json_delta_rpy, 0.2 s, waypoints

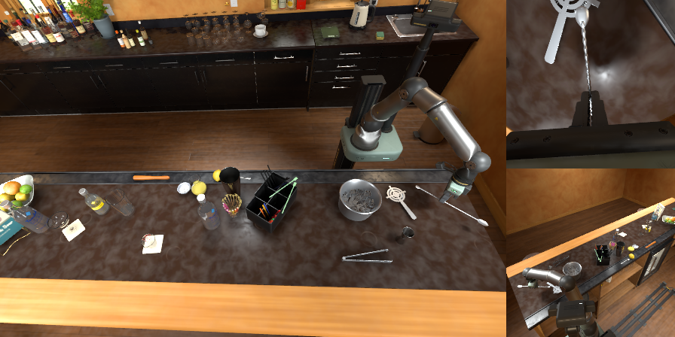R 556 163 1160, 12 -7 -99, -76 63 -14, 3. Base. Camera 1129 -562 2167, -60 -8 -80, -3 100 -7

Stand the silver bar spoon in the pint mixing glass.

{"arm": {"position": {"x": 1.6, "y": -45.0, "z": 34.8}, "rotation": {"roll": -8.4, "pitch": -1.9, "yaw": 7.2}, "grip": 0.00}, "base": {"forward": 0.0, "left": -0.1, "turn_left": 0.0}}
